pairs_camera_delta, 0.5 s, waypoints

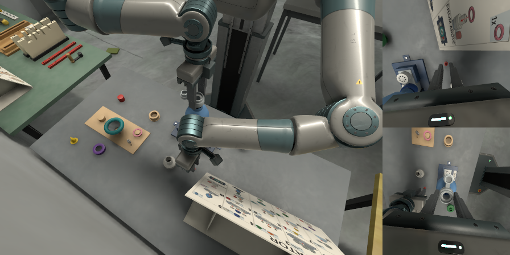R 20 -92 603, 2 51 86, 53 -73 43, 47. L 9 143 689, 3 52 86, -52 74 -43, 20. Base. Camera 713, -2 -52 -86

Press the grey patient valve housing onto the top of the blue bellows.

R: position x=+0 y=+6 z=+11 grip=-10 | L: position x=+0 y=+0 z=+0 | base forward=+0 left=+0 turn_left=+0.0
